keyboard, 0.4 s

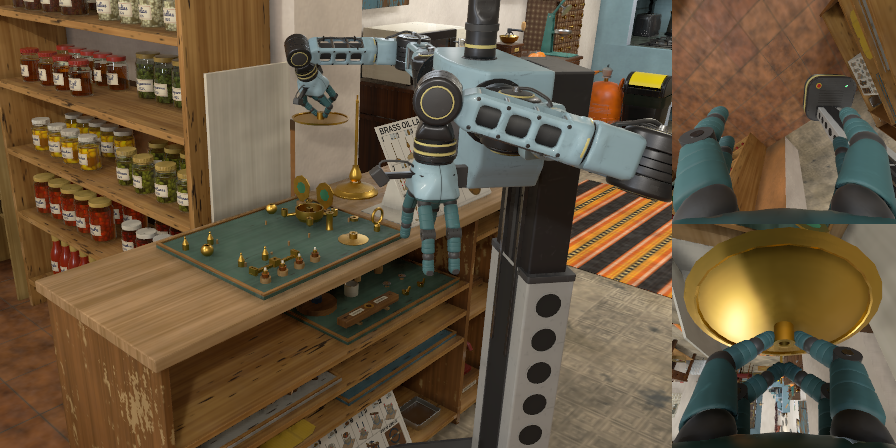R -30 444 2002, 30 80 52, -86 -1 51, 14, tips 19 -15 129, 19 15 131, -19 5 126, -19 -5 126. L 142 416 956, 0 100 0, -16 0 99, 112, tips 19 66 131, 19 -66 131, -19 -66 131, -19 66 131. Base. Camera 751, 1 37 93, 100 -1 0

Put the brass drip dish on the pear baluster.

R> d54 r43 w66 e11 x14
